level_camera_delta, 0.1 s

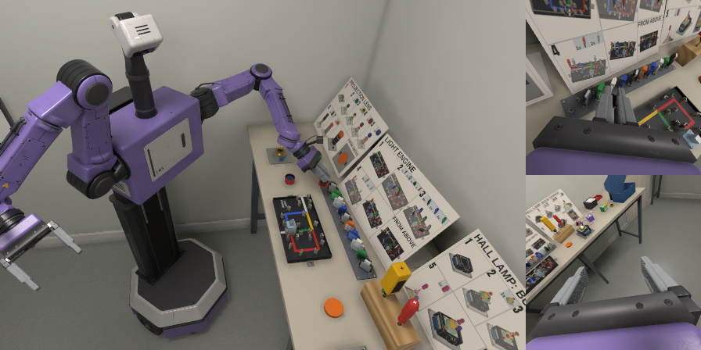R -428 675 395, 75 50 -44, -56 11 -82, 94. L 280 864 914, 71 60 -37, -46 0 -89, 11. Base. Camera 1000, 3 69 73, 100 -5 0

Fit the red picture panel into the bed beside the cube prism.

R500500500 L465498442499479499489 B500500500
